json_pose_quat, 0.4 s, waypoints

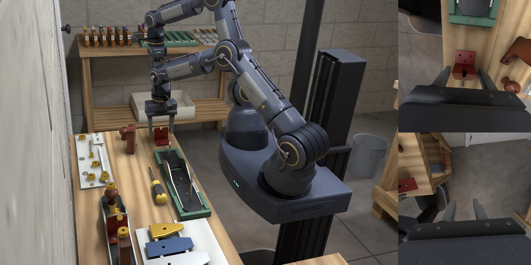R 312 -556 1031, 0 0 -100, 0 -100 0, 40. L 347 -288 900, -1 0 -100, 100 1 -1, 67. Base. Camera 651 1018 1612, -29 -83 -47, -95 30 6
{"right": {"position": [0.312, -0.556, 1.031], "rotation": [0.002, -1.000, -0.001, -0.001], "gripper": 0.040}, "left": {"position": [0.347, -0.288, 0.900], "rotation": [0.002, -0.705, -0.709, 0.002], "gripper": 0.067}, "base": [0.000, 0.000, 0.000]}

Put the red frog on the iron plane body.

{"right": {"position": [0.312, -0.556, 1.030], "rotation": [0.000, -1.000, 0.000, 0.001]}, "left": {"rotation": [0.004, -0.706, -0.709, 0.000], "gripper": 0.027}}
